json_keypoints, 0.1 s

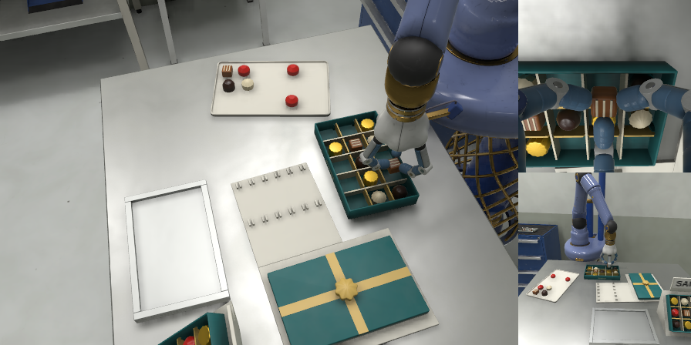R 312 259 946, -6 1 -100, 40 92 -2, 22, tips 0 -20 133, 17 10 133, -16 8 132. Camera 581 743 1657, -2 -58 -82, -99 12 -6
{"arm": {"points": [319.5, 258.5, 1066.2, 303.7, 239.9, 946.8, 320.6, 278.8, 946.0], "thumb": [0.0, -20.4, 132.8], "index": [16.8, 10.1, 133.1], "middle": [-15.6, 8.2, 132.2]}}

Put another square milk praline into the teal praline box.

{"arm": {"points": [320.3, 258.4, 1048.3, 306.4, 246.5, 928.9, 317.1, 272.0, 928.3], "thumb": [0.0, -13.3, 128.7], "index": [8.8, 3.2, 127.1], "middle": [-10.5, 4.2, 128.9]}}
